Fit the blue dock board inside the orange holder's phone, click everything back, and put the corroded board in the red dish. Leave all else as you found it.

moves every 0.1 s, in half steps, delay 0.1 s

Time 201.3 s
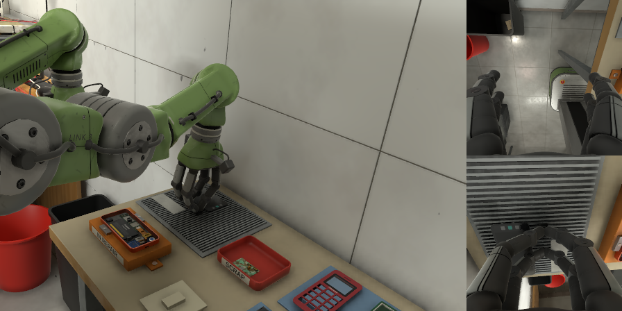C523 R490608435490600500426493433000t519494646i518507647m482505646r482495646e465546364 L420594455500600500568500426126t518574647i518426647m482426647r482574647e381551390

R499492498
R499486498
R499480498
R499476498
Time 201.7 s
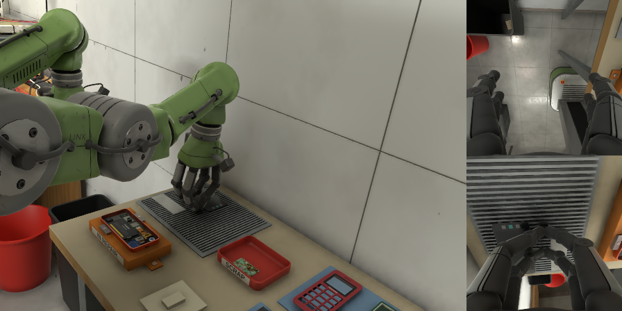C523 R490607435490600500426493433000t519494646i518507647m482505646r482495646e465546364 L420594455500600500568500426126t518574647i518426647m482426647r482574647e381551390

R501474497
R501474496
R499482498
hold
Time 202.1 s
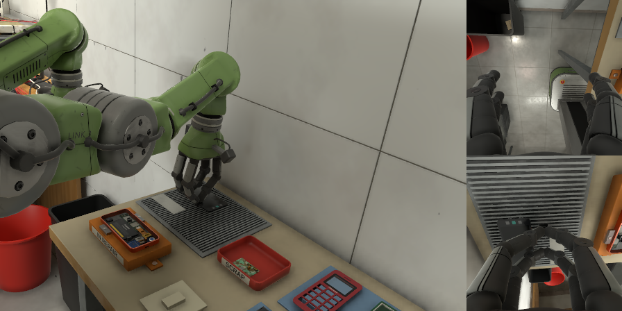C523 R490602435490600501426493433000t519494646i518507647m482505646r482495646e465544364 L420594455500600500568500426126t518574647i518426647m482426647r482574647e381551390

R499498498
hold
R498498494
R488494477
R472490457
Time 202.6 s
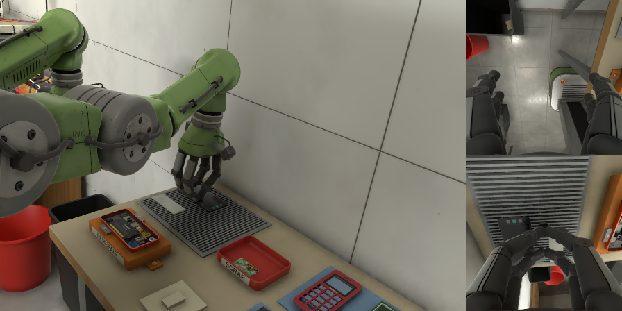C523 R490601435490600500426493433000t519494646i518507647m482505646r482495646e465544364 L420594455500600500568500426126t518574647i518426647m482426647r482574647e381551390

R455486431
R442484412
R435488400
R432492397
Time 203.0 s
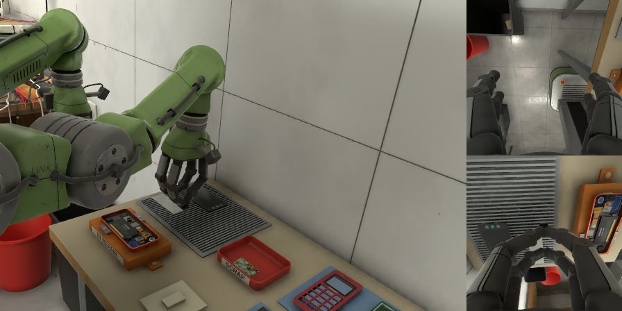C523 R481599423491600501426494433000t519494646i518507647m482505646r482495646e459551351 L420594455500600500568500426126t518574647i518426647m482426647r482574647e381551390

R433498400
R438504407
R458520434
R477532464
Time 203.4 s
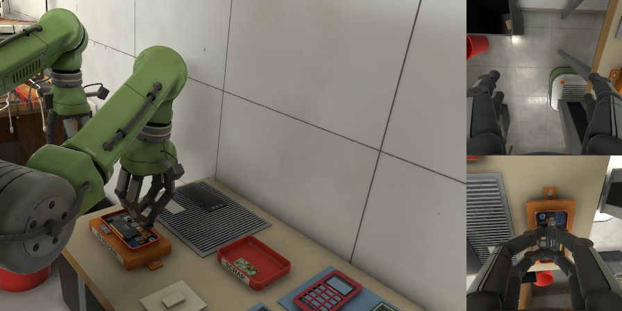C523 R468598402491600502426494433000t519494646i518507647m482505646r482495646e449557331 L420594454500600500568500426126t518574647i518426647m482426647r482574647e381551391

R491526486
hold
hold
hold
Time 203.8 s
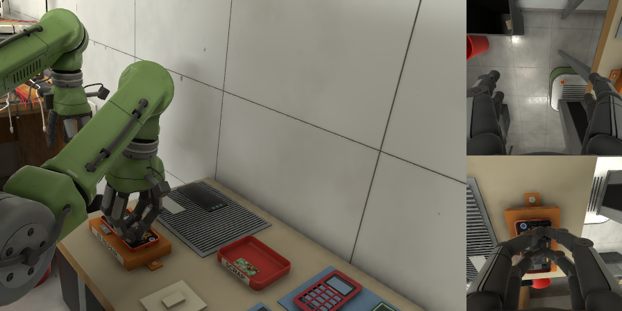C523 R465603398490600501426493433000t519494646i518507647m482505646r482495646e448560327 L420594455500600500568500426126t518574647i518426647m482426647r482574647e381551391

hold
hold
R499502498
R499506498
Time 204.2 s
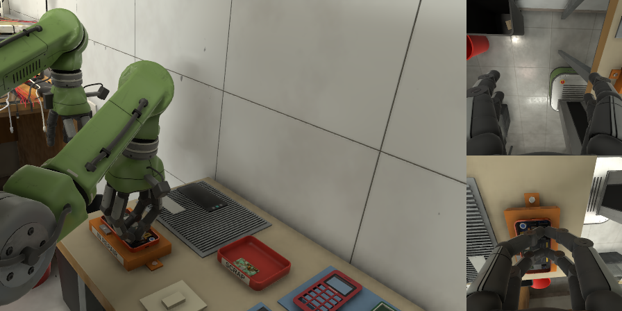C523 R465603398490600500426493433000t519494646i518507647m482505646r482495646e448560327 L420594454500600500568500426126t518574647i518426647m482426647r482574647e381551391

R499506498
R499504498
R499504498
R499506498
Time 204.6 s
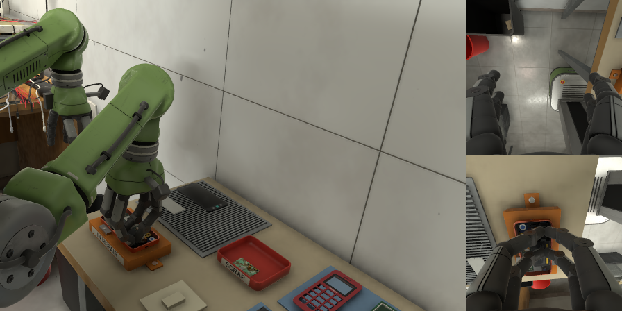C523 R465604398490600500426493433000t519494646i518507647m482505646r482495646e448560327 L420594455500600500568500426126t518574647i518426647m482426647r482574647e381551391

R499508498
R499510498
R499512498
R499512496
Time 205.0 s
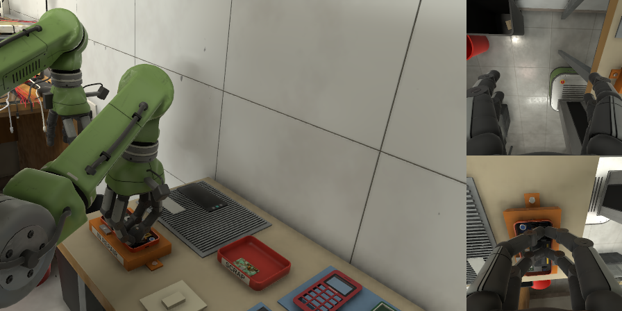C523 R465604398490600501426493433000t519495646i518508647m482505646r482495646e448561327 L420594454500600500568500426126t518574647i518426647m482426647r482574647e381551391

R499512498
hold
hold
R499508498
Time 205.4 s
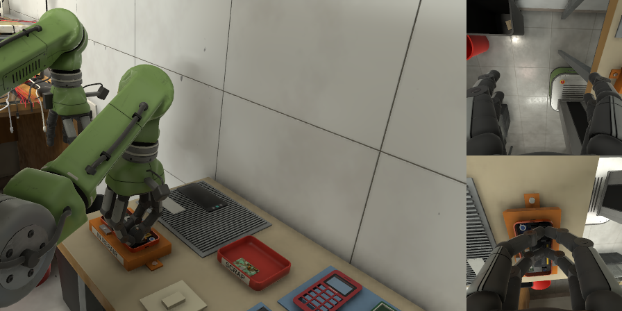C523 R465604398490600500426493433000t519494646i518507647m482505646r482495646e448560327 L420594454500600500568500426126t518574647i518426647m482426647r482574647e381551391

R499504498
R499502498
R499500498t499524486m500467478r500533478
R499498498t500518490i500472483m500475485r500525485
Rt500505497i500489494m500492495r500508495
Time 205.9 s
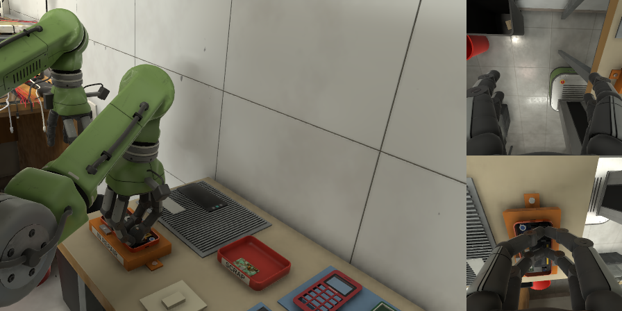C523 R465604398490600500426492433000t519494646i518507647m482505646r482495646e448560327 L420594455500600500568500426126t518574647i518426647m482426647r482574647e381551391

R499498498t500496500i500502499m500504500r500496500
Rt500495501i500503500m500505501r500495501
Ri500504500
hold
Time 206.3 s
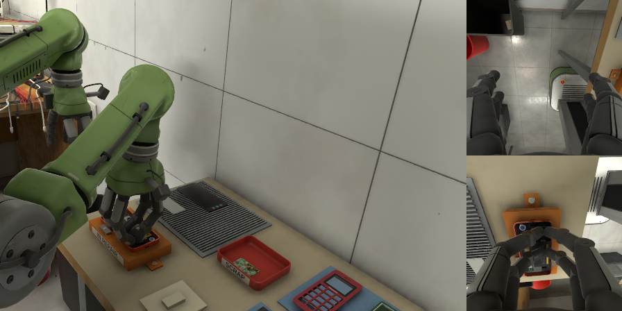C523 R465604398490600500426493433001t519491646i518508646m482508646r482492646e448560327 L420594455500600500568500426126t518574647i518426647m482426647r482574647e381551391

Rt500499500i500501500
Rm500501500
Rt499499500
hold
Ri500501501
hold
Rt500499500
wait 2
R497502499
hold
Ri500502501
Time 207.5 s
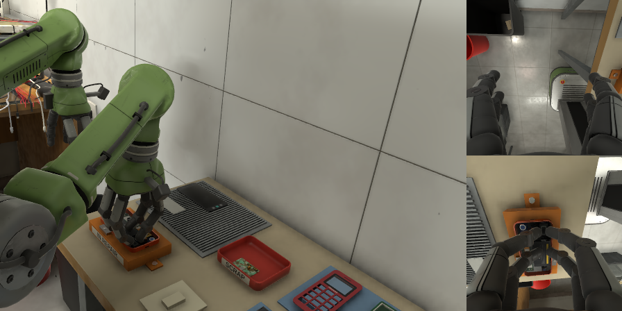C523 R465604398490600500426493433004t518490646i518510646m482510647r482490647e448560327 L420594454500600500568500426126t518574647i518426647m482426647r482574647e381551391

R499500498
Rt501500501i500503501
hold
R499496498
R499490498t500499500i500503501
R499480498
R499474498i500500499
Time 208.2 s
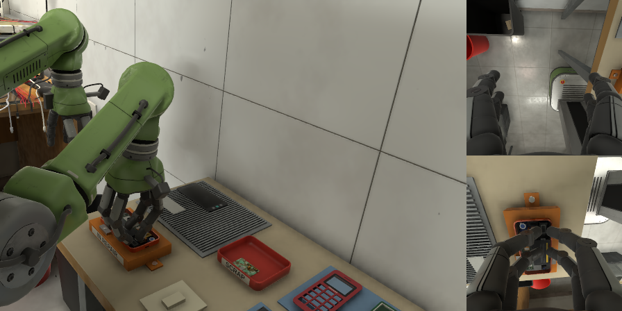C523 R465603398490599500426493433006t519489647i518512647m482510647r482490647e448560327 L420594455500600500568500426126t518574647i518426647m482426647r482574647e381551391

R499470498
R499474498i500499500
R499486498i500499500
R499496498
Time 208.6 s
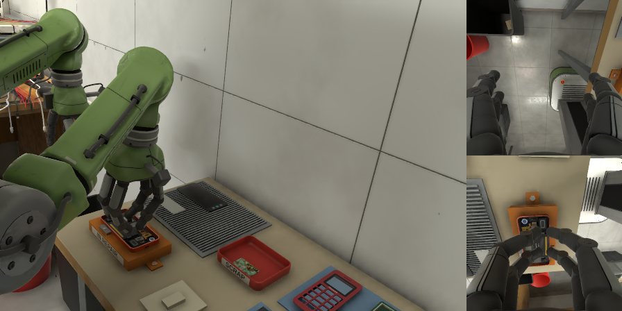C523 R465597398490600501426493433006t519489647i518511647m482510647r482490647e448557327 L420594455500600500568500426126t518574647i518426647m482426647r482574647e381551391

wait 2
Rt500497501i500503501m500503501r500496501
Rt500482505i500518505m500518505r500481505
Rt500462505i500541505m500541505r500459505
Rt500450501i500554500m500554500r500446500
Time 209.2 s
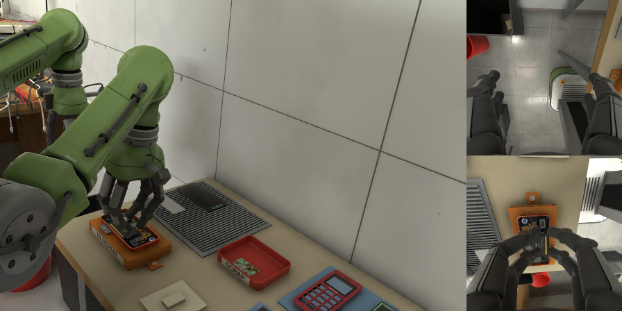C523 R465597398490600500426493433009t519487648i518512647m482512647r482488647e448557327 L420594455500600500568500426126t518574647i518426647m482426647r482574647e381551391

Rt500456495i500546495m500546495r500454495
Rt500473494
hold
hold
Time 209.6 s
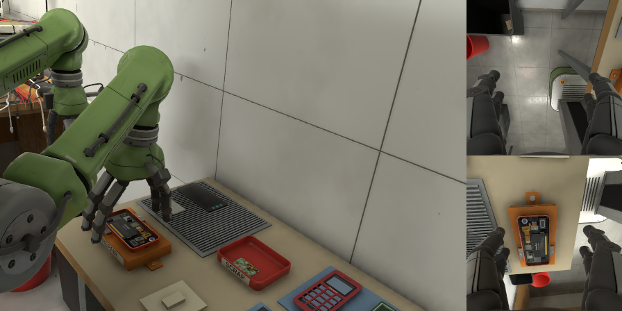C523 R465597398490600500426493433124t519430648i518570648m482570648r482430648e448557327 L420594455500600500568500426126t518574647i518426647m482426647r482574647e381551391

hold
hold
R503500509t500511500i500495500m500495500r500505500
R506502523501498497500t500513500i500489500m500489500r500511500
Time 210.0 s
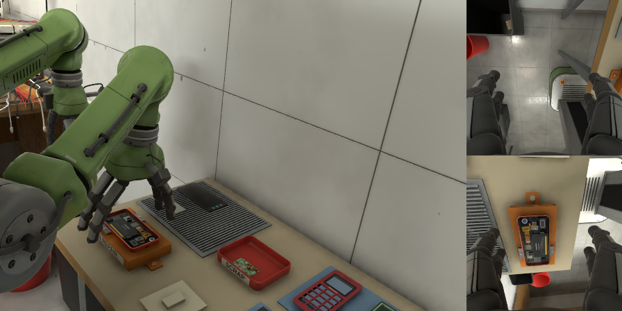C523 R465597398490600500426493433126t519426647i518574647m482573647r482427647e448557327 L420594455500600500568500426126t518574647i518426647m482426647r482574647e381551391

R508502529t500511500i500489500m500489500r500511500
R508502529499500498500t500507499i500489499m500490499r500510499
R508502529501500497500t500506499i500489499m500490499r500510499
R505504528t500505500i500489500m500490500r500510500
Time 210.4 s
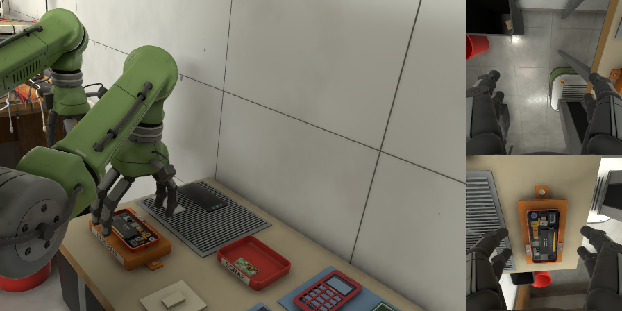C523 R466598404491600500426494433104t519440647i518561647m482561647r482439647e449556333 L420594455500600500568500426126t518574647i518426647m482426647r482574647e381551391

R505502528501500497500t500505500i500488500m500488500r500512500
R507502527t500506500i500487496m500488498r500512498
R507502527501498497500t500507500i500488492m500489494r500511494
R507502527501498497500t500508500i500487486m500488487r500512488
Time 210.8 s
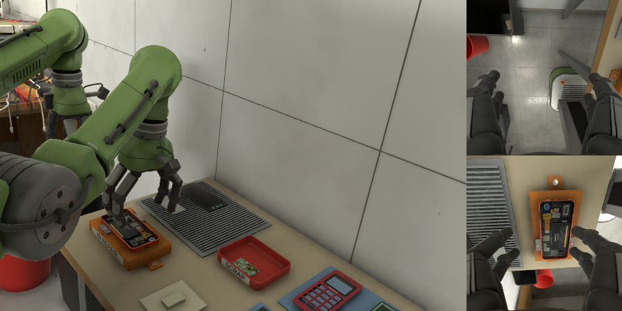C523 R468599410493600500426495433082t519447646i518546646m482547646r482453646e451556338 L420594455500600500568500426126t518574647i518426647m482426647r482574647e381551391

R508502529501500497500t500509498i500488488m500488486r500512486
R508502529501500497500t500509494i500489492m500489490r500511490
R507502527501500497500t500509490i500495497m500490495r500510495
R507502527501500497500t500511487i500497499m500497499r500503499
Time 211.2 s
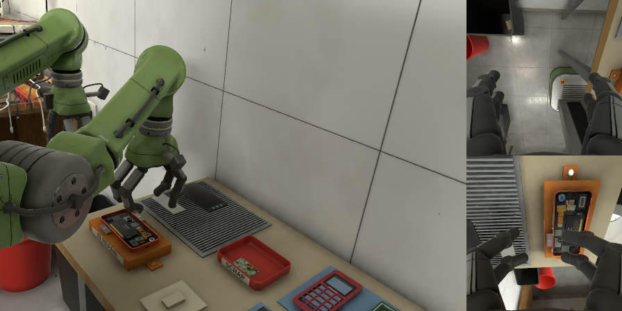C523 R470600416494600500427496432055t519458644i518530632m482531632r482469632e452555344 L420594455500600500568500426126t518574647i518426647m482426647r482574647e381551391

R507502527501498497500t500511490i500497500m500496500r500504500
R508502529t500509494r500502500
R507502527501500497500t500506498
R507502527501500497500t500496504i500496499m500496499r500504499
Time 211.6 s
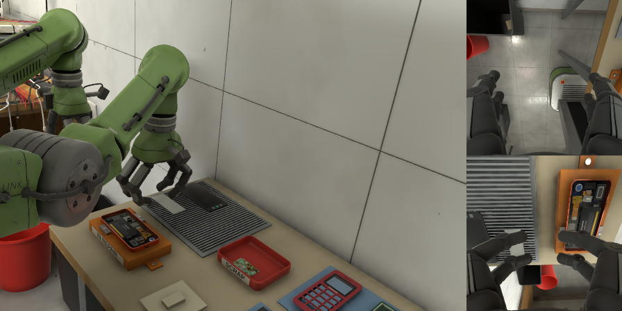C523 R471601423496600500427497431038t519472631i518526631m482525631r482474631e453554350 L420594455500600500568500426126t518574647i518426647m482426647r482574647e381551390

R507502527501500497500t500501501i500489495m500489495r500512495
R507502527501500497500t500503499i500500499m500501500r500500499
R507502527501500497500i500503501m500503501r500497501
R507502527501498497500
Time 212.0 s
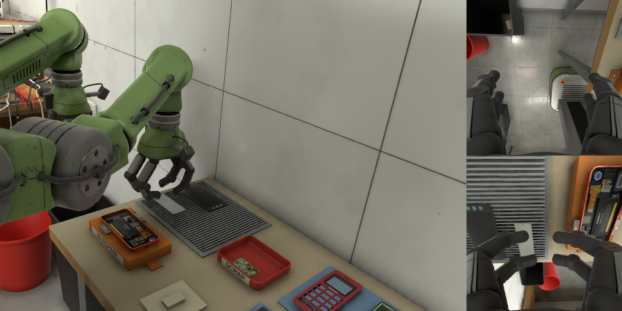C523 R473601429497600500427498431029t519473632i518519628m482519628r482482628e454552356 L420594455500600500568500426126t518574647i518426647m482426647r482574647e381551390

R508502529
R507502527501500497500
R509502526501500497500
R509502525501500497500
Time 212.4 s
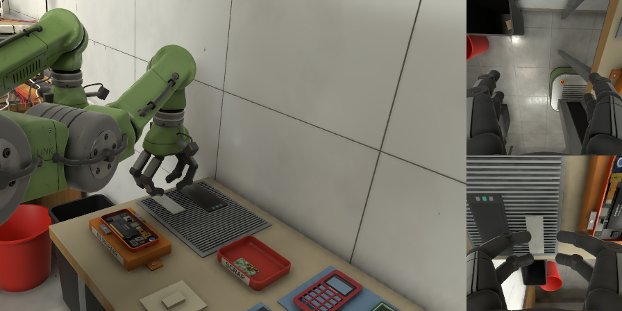C523 R475602435499600500428499431032t519476631i518524630m482524630r482476630e455549361 L420594455500600500568500426126t518574647i518426647m482426647r482574647e381551390

R505500515
hold
hold
hold
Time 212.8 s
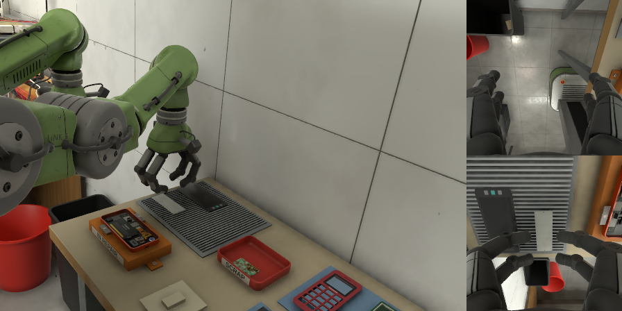C523 R476603439500600500428500431032t519476631i518524630m482524630r482476631e456547365 L420594455500600500568500426126t518574647i518426647m482426647r482574647e381551390

hold
hold
hold
R499516498
R499534498
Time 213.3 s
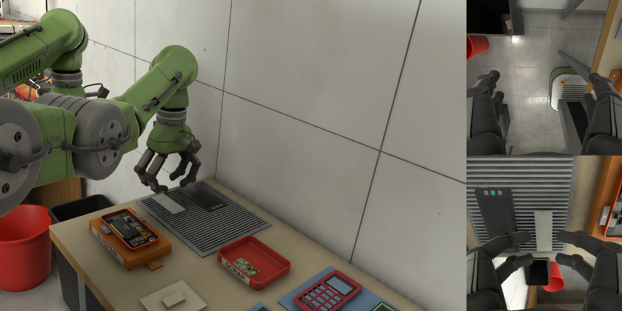C523 R476603439500600500428500431032t519476631i518524630m482524630r482476631e456547364 L420594455500600500568500426126t518574647i518426647m482426647r482574647e381551390

R499544498
R501542497
R501530497
R499516498
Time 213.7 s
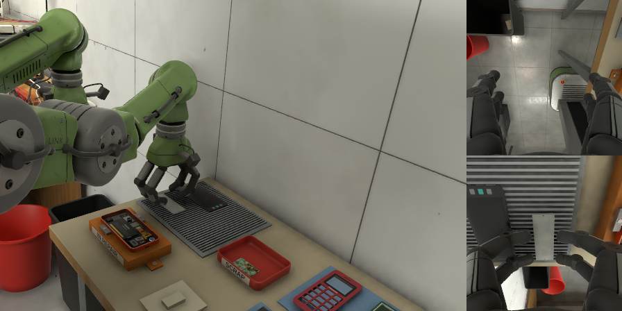C523 R476611439500600500428500431032t519476631i518524630m482524630r482476631e456550365 L420594455500600500568500426126t518574647i518426647m482426647r482574647e381551390

R499506498
R499504498
R501502497
R501502496
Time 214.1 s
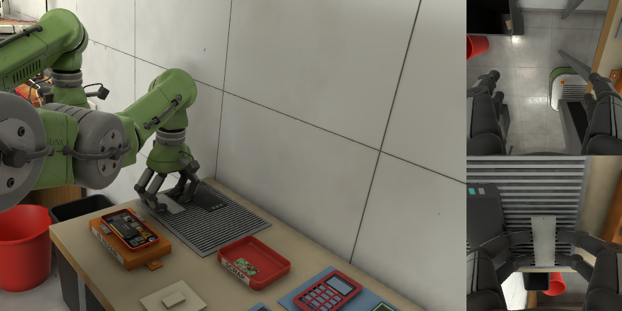C523 R476614439500600500428500431032t519476631i518524630m482524630r482476631e456550364 L420594455500600500568500426126t518574647i518426647m482426647r482574647e381551390

Rt500503500i500498500m500498500r500503500
R499502496t500505500i500495500m500495500r500505500
Rt500505500
Ri500496500m500496500r500504500
Rt500499499i500498499m500499499r500501499
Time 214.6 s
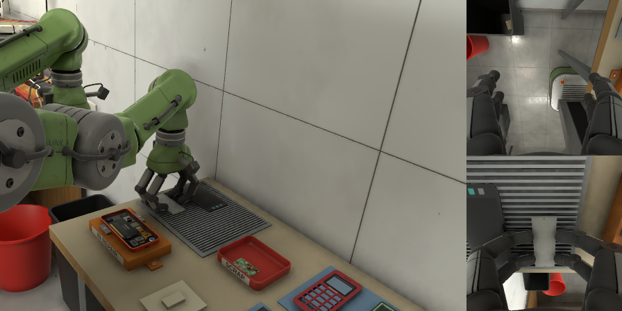C523 R476614439500600500428500431026t519479631i518521630m482521630r482479630e456551364 L420594455500600500568500426126t518574647i518426647m482426647r482574647e381551390

Rt500501498i500495498m500495498r500505498
Rt500504497i500492496m500492496r500508496
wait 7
R499498498
R499494498
R499490498
R501486497
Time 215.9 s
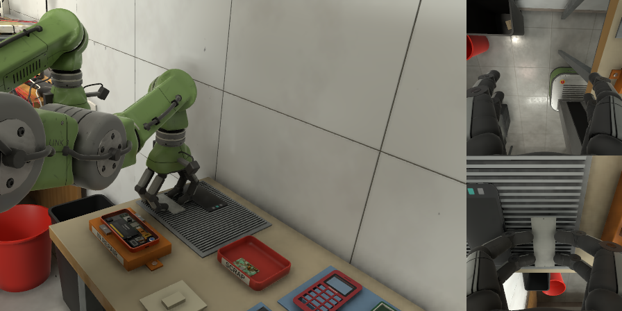C523 R476614439500600500428500431026t519479630i518521630m482521630r482479630e456550364 L420594455500600500568500426126t518574647i518426647m482426647r482574647e381551390

R501482497
R501476496
R499472496
R499472498
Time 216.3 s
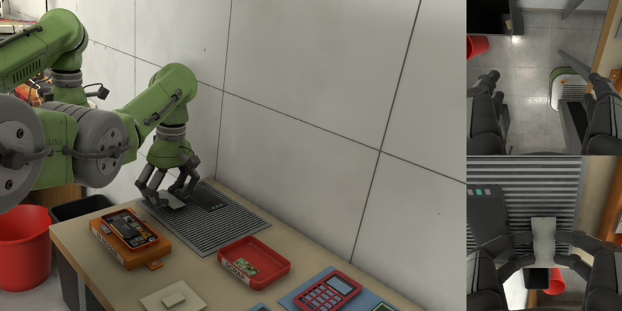C523 R476611439500600500428500431026t519479630i518521630m482521630r482479630e456550364 L420594455500600500568500426126t518574647i518426647m482426647r482574647e381551390

R499484498
hold
hold
hold
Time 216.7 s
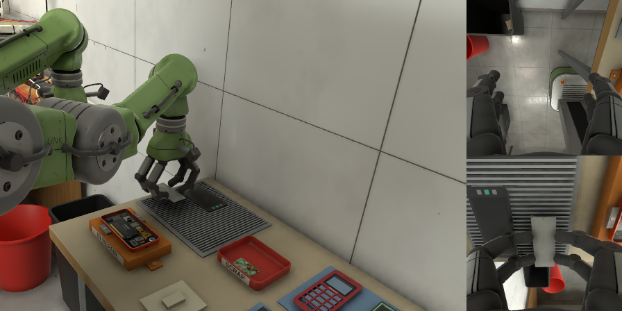C523 R476607439500600500428500431026t519479630i518521630m482521630r482479630e456549364 L420594455500600500568500426126t518574647i518426647m482426647r482574647e381551390

R493492479
R485486457500502500500
R477482434500504500500
R471480417
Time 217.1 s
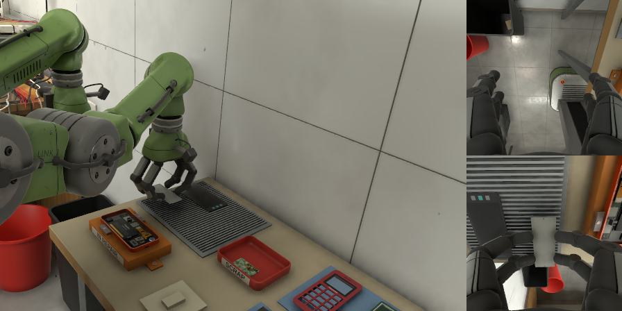C523 R474605434500600500427500431026t519479630i518521630m482521630r482479630e455551361 L420594455500600500568500426126t518574647i518426647m482426647r482574647e381551390

R469484405
R471490400498502501500
R476496400
R478500408
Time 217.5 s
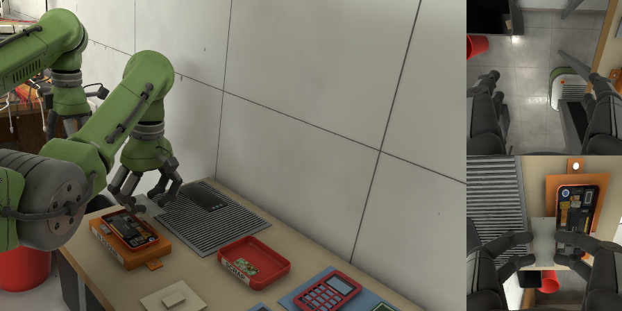C523 R468602415500600501426501433026t519479630i518521630m482521630r482479630e450558344 L420594454500600500568500426126t518574647i518426647m482426647r482574647e381551391

R486514435
R491526463
R497522484
hold
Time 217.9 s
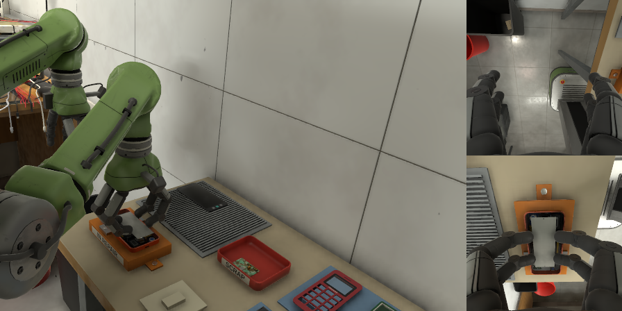C523 R465606403500600501426500433026t519479630i518521630m482521630r482479630e447562331 L420594454500600500568500426126t518574647i518426647m482426647r482574647e381551391

hold
hold
R499502498
R499506498
